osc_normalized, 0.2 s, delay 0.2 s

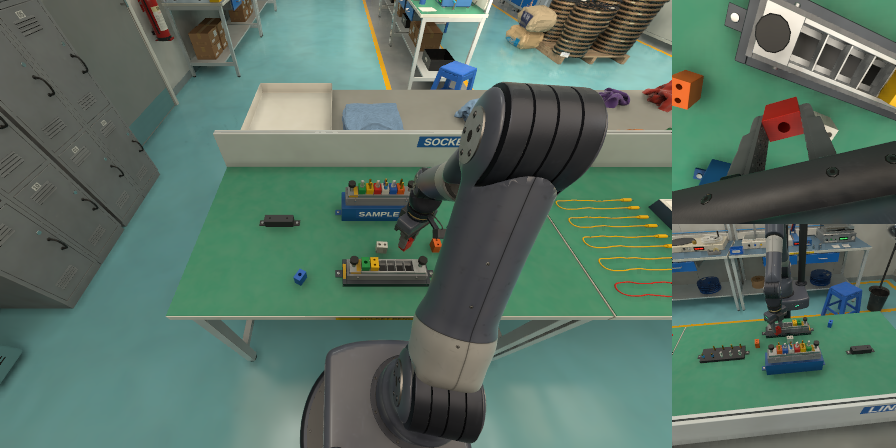R 449 -59 86, -2 3 -100, -62 79 4, 33. Base. Head 0 52. Camera 17 153 713, 62 0 -78, 0 -100 0

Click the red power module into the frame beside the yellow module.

[-0.120, 0.140, 0.079, 0.055, -0.014, 0.445, 1.00, 0.000, 0.000, 0.000, 0.000, 0.000]
